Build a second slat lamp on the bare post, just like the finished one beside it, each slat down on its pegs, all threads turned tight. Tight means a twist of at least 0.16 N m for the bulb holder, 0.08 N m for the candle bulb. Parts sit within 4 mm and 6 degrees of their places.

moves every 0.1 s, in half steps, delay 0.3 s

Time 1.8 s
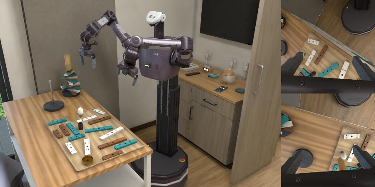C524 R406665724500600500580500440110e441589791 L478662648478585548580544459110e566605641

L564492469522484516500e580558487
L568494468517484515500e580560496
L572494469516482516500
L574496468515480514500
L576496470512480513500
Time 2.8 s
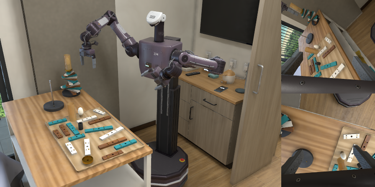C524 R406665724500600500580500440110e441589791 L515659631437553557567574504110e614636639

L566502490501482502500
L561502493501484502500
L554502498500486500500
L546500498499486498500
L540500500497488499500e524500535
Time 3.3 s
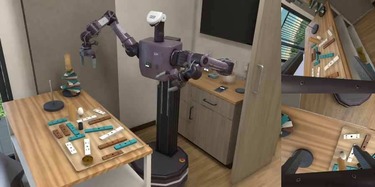C524 R406665724500600500580500440110e441589791 L535660626425549545562577518110e632643653

L532500502497492499500e519494527
L524500503499494498500
L518500503500496500500
L509498501500498500500
hold
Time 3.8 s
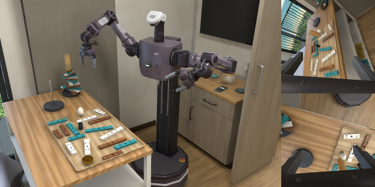C524 R406665724500600500580500440110e441588791 L546660625421550536560577524110e640644663

hold
hold
L501498504
hold
R501494504 L501492504
R501484502e499484496 L501484504e500482500
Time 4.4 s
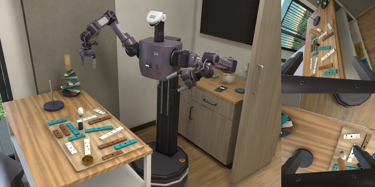C524 R406665723500600501580500440110e441589791 L548660625421550535560576525110e641644665

R501472502e499470496 L499472503e501468502
R499462504e499462496 L499464503e499462498
R499456504e501460496 L501454504e497462497
R501450502e503456495 L501448502e496462495
R501454502e501458496 L501454502e496462495
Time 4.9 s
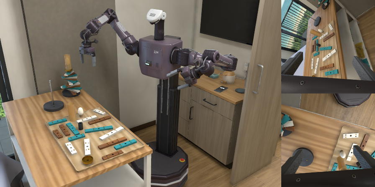C524 R406660723500600500580500440110e441585791 L548656625421550535560576525110e641640665

R501460502e499460496 L501460502e499460498
R501462504e499460496 L499460504e499462498
R499460504e499460496 L499458504e499462498
R499460504e497462497 L499460504e499460498
R501460504e499460496 L501460502e499462498
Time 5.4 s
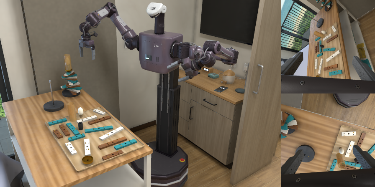C524 R406648723500600500580500440110e442574791 L548643625421550535560576525110e641629665

R501462502e499460496 L501462502e499462498
R501462502e499460496 L501460502e499462498
R501464504e497462497 L499462504e499462498
R499462504e497460497 L499460504e499462498
R499458504e499458496 L501458504e499460498
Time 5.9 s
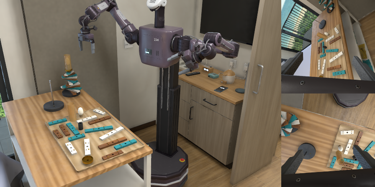C524 R406636723500600500580500440110e442563791 L548632625421550535560576525110e641619665

R501458504e499458496 L501458502e499460498
R501460502e499460496 L501460502e499460498
R501460502e498460494 L499458503e499460496
R501458504e499460496 L499458504e499462496
R499460504e499460496 L501460504e499462498
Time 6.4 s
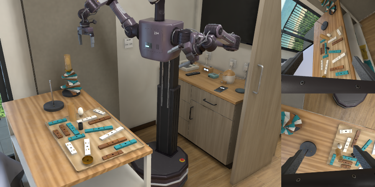C524 R406625724500600500580500440110e442551791 L548621625421550535560576525110e641607665

R499468504e495464497 L501468504e500462500
R501478504e493470498 L499476504e501466502
R501490502e495484497
L501496502
hold
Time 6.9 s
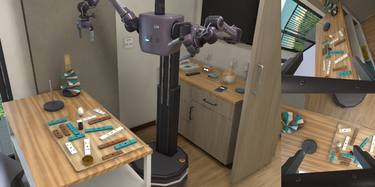C524 R406615724500600500580500440110e442541791 L548611625421550535560576525110e641596665

hold
hold
hold
B503500504
B510502513
B519504524
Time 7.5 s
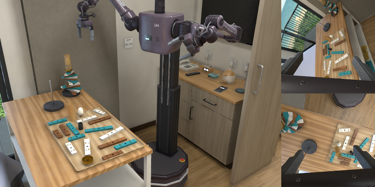C524 R406615723500600500580500440110e441539791 L548611625421550535560576525110e641594665

B527505535
B534506545
B540508552
B544509558
B546510561
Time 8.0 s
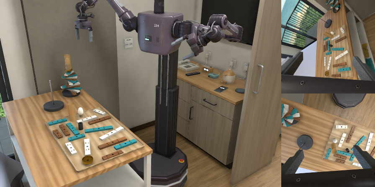C524 R405615709500600500584500445110e435539777 L553610620419551529558576528110e643594665

B548510563
B547510562
B545510559
B541509554
B536508548
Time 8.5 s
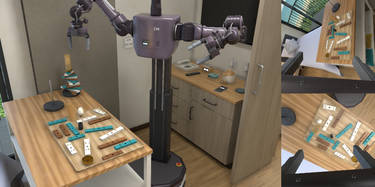C524 R410615649500600500595500468110e421539719 L575611600414551508549576542110e652594668

B529506539
B522504529
B514502518
B505501508
hold
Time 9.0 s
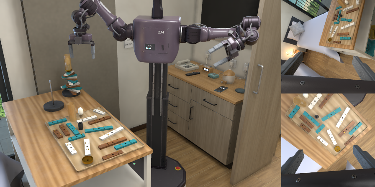C524 R423615609500600501599500485110e421539686 L594611589414550493541576550110e657594670

hold
hold
hold
hold
R496496501500498500500
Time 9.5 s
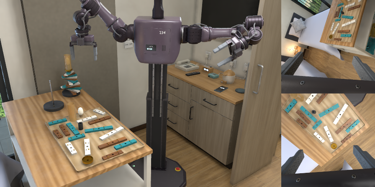C524 R425615603500600500599500488110e422539679 L598610590414550490539576551110e658594671

R492494513500496500500
R483504524500490500500
R473518534500482500500
R464528539502476499500
R460536540502470499500
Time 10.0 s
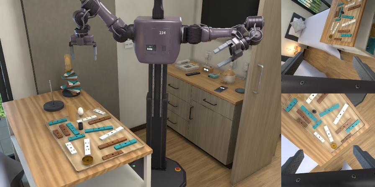C524 R425614603500600501599500489110e422539679 L598611588414550490539576552110e658594671

R458540539503466501500
R460540540503464501500
R464538539503464501500
R466534538503464501500
R464534539503464501500
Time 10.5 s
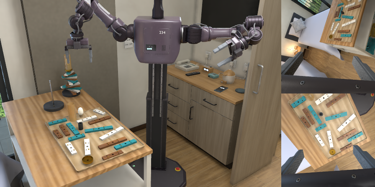C524 R416622613500600502599500514110e417543686 L598610589414550490539576551110e658594671

R466534538503464503500 L499498504
R467532536503464503500
R467530534503464501500
R469530533503464501500e504498511
R469532535503464503500
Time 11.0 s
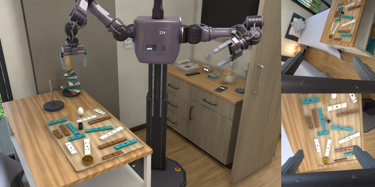C524 R406633623498600504588500548110e415546693 L598610589414550490539576551110e658594671

R469530535501464504500
R469528533501464502500
R467526536501464502500
R467526536501464504500
R467526536501462504500
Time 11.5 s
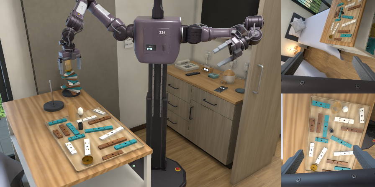C524 R397642631494600505566500575110e415547697 L598611589414550490539576551110e658594671

R467524534501464504500
R467522536501464504500
R466522538501464502500e502504518
R464522539501464502500e497514524
R462520539501464504500e500508521
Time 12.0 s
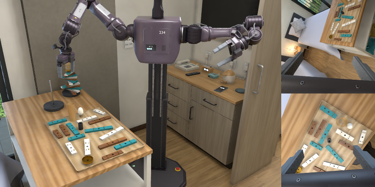C524 R388649640490599504535500594110e417546702 L598610589414550490539576551110e658594671

R462518539499464504500
R460516540499464503500
R461516542499464503500
R459514544499464504500
R456512547499462504500
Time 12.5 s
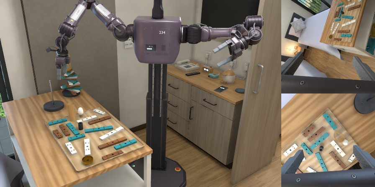C524 R377655651487599500501500600110e418547707 L597610589414551490539576551110e658594671

R454512548499464503500
R453510551499466503500
R453508551499468504500
R458506545501472502500
R464504539501480502500
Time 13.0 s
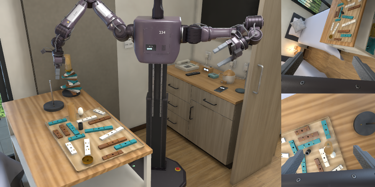C524 R366660663486599494466500594110e420547710 L598610589414550490539576551110e658594670

R472504530499488503500
R480502523
R492500513500500500500
hold
hold
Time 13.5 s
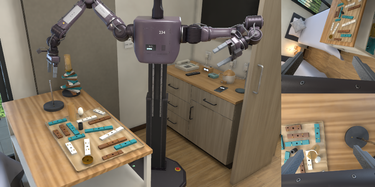C524 R354662674485598491445500584110e419547711 L597610589414551490539576551110e658594670

hold
hold
R501498504
R502498506
hold
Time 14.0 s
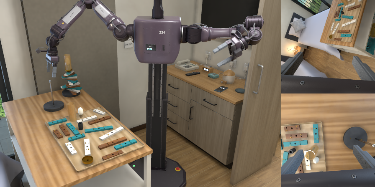C524 R353662675485598491445500584110e419548711 L597610589414551490539576551110e658594670

hold
hold
R506494500500500500460
R515492500500500500460
R532504494498500501460
R553518488499500503500
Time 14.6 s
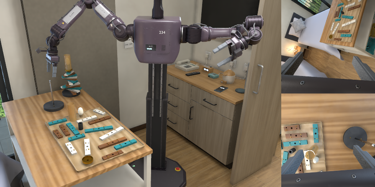C524 R353662675485598491445500584110e419548711 L597610589414551490539576551110e658594670

R572534481499500503460
R583542476497500503461
R588548472497500503500
R587548470497500503500
R587550470497500503500
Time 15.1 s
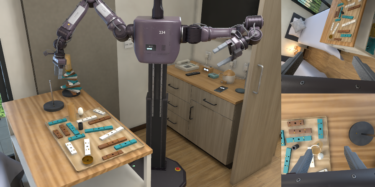C524 R367667672484598490445500584070e422546713 L597610589414551490539576551110e658594670

R587552468497500505500
R583552465497500505500
R583550463497500503500
R582552461497502503500
R579552458495502506500
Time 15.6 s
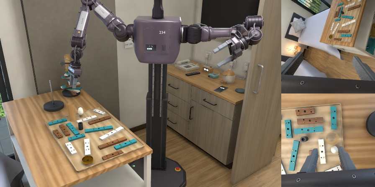C524 R391681662480597487445499584044e418550713 L598610589414551490539576551110e658594670

R577552457495500506500
R578550454497500505500
R576550449497500505500
R574550447497500505500
R574550447497500503500
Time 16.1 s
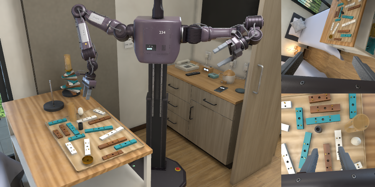C524 R414696650475596485446500584044e404568704 L598610589414551490539576551110e658594670

R572550444495500504500
R572548442495500506500
R572546442497500505500
R573546439497500505500e549620417
R572544435497500505500
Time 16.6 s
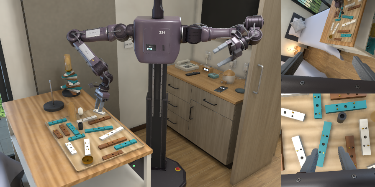C524 R436711633470594481446500584044e398612683 L598610589414551490539576551110e658594671

R571540431497500503500
R571538433497500503500
R569534432497500503500
R564530431497500503500
R554528439
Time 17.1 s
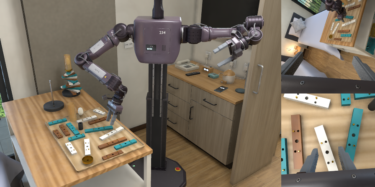C524 R454722616467592479446500584044e410636666 L598611589414551490539576552110e658594671

R545524450499500503500
R528522468
R514520485
R503510495
hold
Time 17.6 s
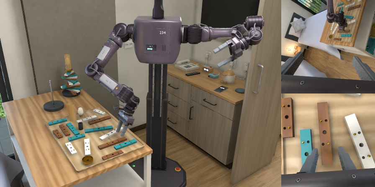C524 R469730599464591478446499584044e429648651 L598611589414550490539576552110e658594671

hold
hold
hold
hold
hold
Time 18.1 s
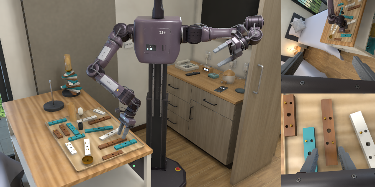C524 R470733597464591478446499584044e431648649 L598610589414550490539576551110e658594671

R495500504
hold
hold
hold
R497506503
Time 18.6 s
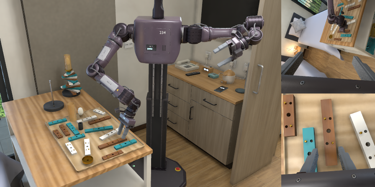C524 R470733597464591478446499584044e431648649 L598611589414550490539576551110e658594671

R493516504497498499500
R490524503
R492526502500500500500
R497522503
R499516503
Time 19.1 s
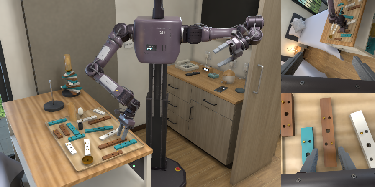C524 R469735598464591477446500584044e429647650 L598611589414550490539576552110e658594671

R499510503
hold
hold
hold
R499498503500500500460
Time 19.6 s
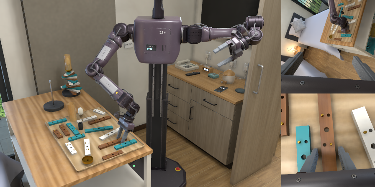C524 R469740598464591477446500584044e429647649 L598611589414550490539576551110e658594671

R499498503500500500460
R499500503500500500460
hold
hold
R498498501500500500467
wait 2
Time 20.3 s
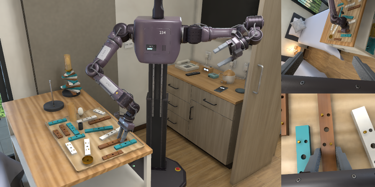C524 R469740598464591477446500584030e429647649 L598611589414550490539576551110e658594671

R499490503
R499474503
R491462505
R480454510500504500500
R464452520500510500500
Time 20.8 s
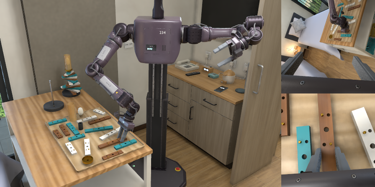C524 R469738598464591477446500584029e429647650 L598611589414550490539576551110e658594671

R444452528500514500500e470484518
R428456537500518500500e448442489
R415458544500522500500e436414478
R406460549501526502500e436414497
R407462552502526499500e443426524
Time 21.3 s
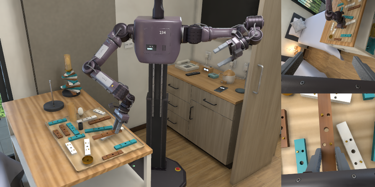C524 R459726603463591480453500588029e424645654 L598610589414550490539576551110e658594671

R410462554502526499500e449440544
R409464556500528500500e455448556
R409464556500530500500
R411464556500530500500
R413466557500530500500
